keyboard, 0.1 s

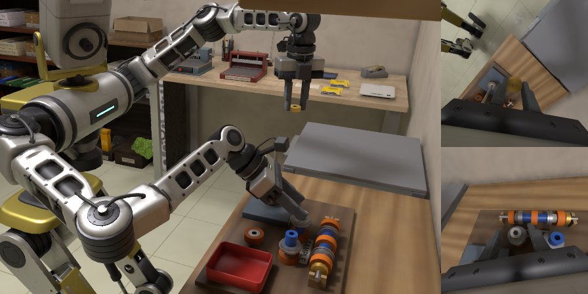R 176 460 725, 76 64 -8, -10 0 -100, 54. L 196 319 971, 0 100 0, 99 0 14, 29. Base. Camera 554, 1 41 91, 100 -2 0

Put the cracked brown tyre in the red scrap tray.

R> a16 r4 w10 L> x29
